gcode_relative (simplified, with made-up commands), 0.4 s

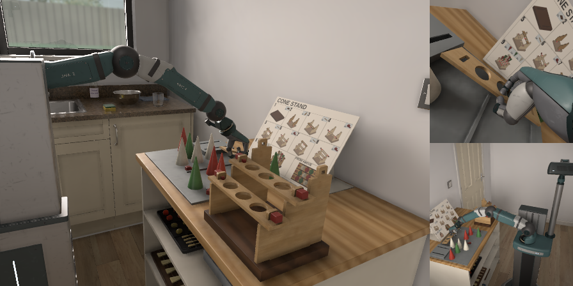R 54 -755 35, -1 1 -100, -2 -100 -1, 0, tips 17 37 105, 19 53 107, 7 44 68. Base. Camera -947 -173 473, 86 -41 -31, -42 -91 4

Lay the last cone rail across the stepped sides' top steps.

G91 G1 X-2.8 Y43.2 Z89.9 A-2.4 B-0.6 C-0.5 S0.0
M100 (middle) 0.1 0.1 -2.9
